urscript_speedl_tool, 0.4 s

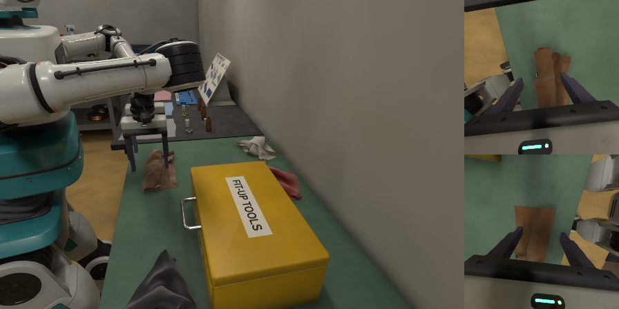R -257 448 765, 0 100 0, -97 0 -24, 92. L -291 448 898, 1 100 0, 97 -1 24, 92. Base. Camera 511, 1 46 89, 100 -3 0

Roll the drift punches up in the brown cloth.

speedl(in_tool([0.040, 0.002, 0.008, 0.00, 0.00, 0.00]), a=5) # right
rq_move(151) # right
speedl(in_tool([0.047, 0.013, 0.006, 0.00, 0.00, 0.00]), a=5) # left
rq_move(151) # left
set_base([0.000, 0.000, 0.000])
